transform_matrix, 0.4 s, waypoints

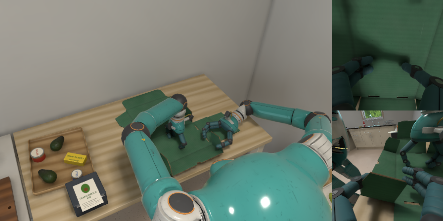R 418 -166 60, -18 94 -30, 98 18 -3, 65, tips 0 -44 138, 12 38 139, -12 39 139. L 518 -53 12, 0 -1 -100, -100 -2 0, 59, tips 0 38 137, 12 -38 139, -12 -38 139. Base. Camera -254 446 1028, 64 -37 -67, -48 -88 3
right matrix: -0.027 0.984 -0.175 0.418 0.295 0.176 0.939 -0.166 0.955 -0.026 -0.296 0.060; gripper: 0.065; thumb: 0.000 -0.044 0.138; index: 0.012 0.038 0.139; middle: -0.012 0.039 0.139
left matrix: 0.022 -1.000 0.003 0.518 -1.000 -0.022 -0.012 -0.053 0.012 -0.003 -1.000 0.012; gripper: 0.059; thumb: 0.000 0.038 0.137; index: 0.012 -0.038 0.139; middle: -0.012 -0.038 0.139
base: 0.000 0.000 0.000

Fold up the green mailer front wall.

right matrix: -0.161 0.984 -0.072 0.475 0.187 0.102 0.977 -0.166 0.969 0.143 -0.201 0.094; gripper: 0.046; thumb: 0.000 -0.035 0.137; middle: -0.012 0.038 0.139
left matrix: 0.016 -1.000 -0.002 0.516 -1.000 -0.016 -0.010 -0.052 0.010 0.003 -1.000 -0.004; gripper: 0.061; thumb: 0.000 0.039 0.139; index: 0.012 -0.039 0.140; middle: -0.012 -0.039 0.140
